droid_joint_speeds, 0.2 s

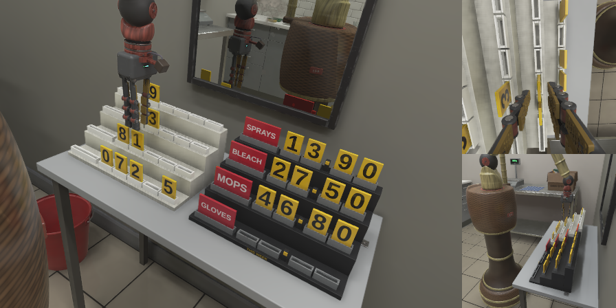R joints -31 34 39 79 1 27 -75, 535 310 906, 0 1 -100, -96 -26 -1, 30. Torso joints 389. Base. Camera 131 -399 1272, 65 58 -49, 71 -69 13

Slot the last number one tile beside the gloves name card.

[0.00, 0.05, 0.01, -0.03, 0.00, -0.03, 0.00, 0.77, 0.000, 0.000, 0.000, 0.00]
